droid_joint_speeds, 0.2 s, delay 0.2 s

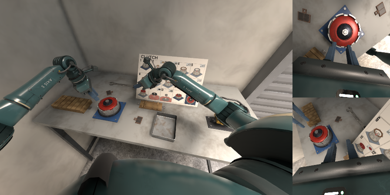R joints 43 39 -38 105 -125 63 3, 571 -139 175, 59 48 -65, 64 -77 1, 30. L joints 72 18 -62 59 -104 90 -48, 596 95 135, 1 -27 -96, -99 -11 2, 30. Torso joints 452. Base. Head -19 44. Camera 107 -27 534, 68 -24 -69, -33 -94 0

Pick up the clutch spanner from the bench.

[0.00, 0.00, 0.00, 0.00, 0.00, 0.00, 0.00, 0.73, -0.18, 0.33, 0.37, -0.18, 0.51, -0.02, -0.73, 0.73, 0.000, 0.000, 0.000, 0.00, 0.00, 0.00]
